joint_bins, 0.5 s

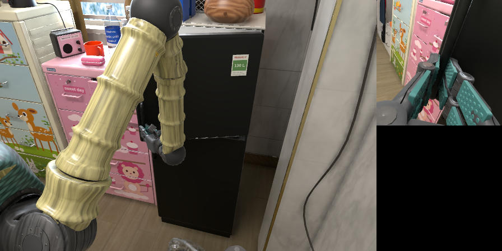R joints 145 14 -12 137 -69 75 4, 628 -172 955, 63 76 -15, 77 -64 0, 12. Torso joints 525. Camera -159 -578 1557, 80 22 -55, 26 -97 0

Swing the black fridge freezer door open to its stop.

138 143 78 137 46 148 128 0 128
